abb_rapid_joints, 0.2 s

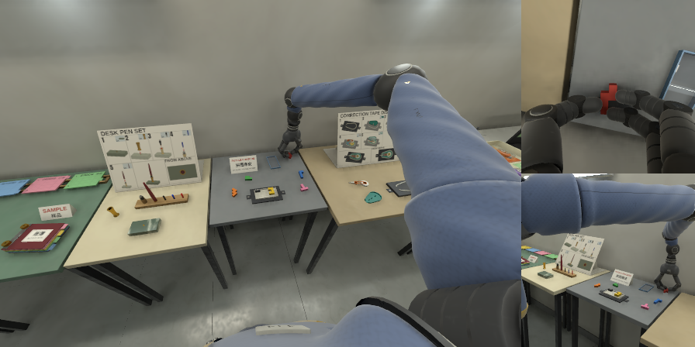R joints 99 33 -121 66 -68 17 26, 949 -386 790, 0 0 -100, -14 99 0, 12, tips 0 -20 159, 15 20 160, -15 9 160. Torso joints 624. Camera 139 -24 1445, 71 -16 -68, -22 -98 0
MoveAbsJ [99.2,33.1,-121.5,66.2,-68.4,17.1,26.3], vmax, fine, tool0;
g_MoveTo 12.1;
Set_thumb [0.0,-20.4,158.6];
Set_index [15.2,19.9,159.9];
Set_middle [-15.2,8.7,160.0];
Set_torso [624.5];

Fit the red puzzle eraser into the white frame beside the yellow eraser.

MoveAbsJ [99.3,33.2,-121.5,66.5,-68.5,17.1,26.1], vmax, fine, tool0;
g_MoveTo 0.0;
Set_thumb [0.0,-16.6,157.3];
Set_index [15.2,16.8,159.1];
Set_middle [-15.2,5.8,158.7];
